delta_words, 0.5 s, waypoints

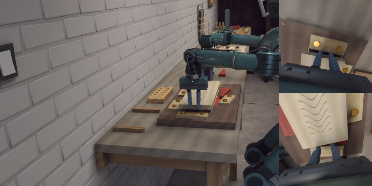R 335 447 1802, 2 100 4, -95 1 31, 32. L 200 450 1383, -1 100 -3, -95 0 30, 22. Base. Camera 523, -2 27 96, 100 6 0

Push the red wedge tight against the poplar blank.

R left 4 down 18 near 12 tipnear 3 tipleft 1 close 1 L left 2 down 18 away 8 tipaway 2 cw 1 tipright 1 B500500500
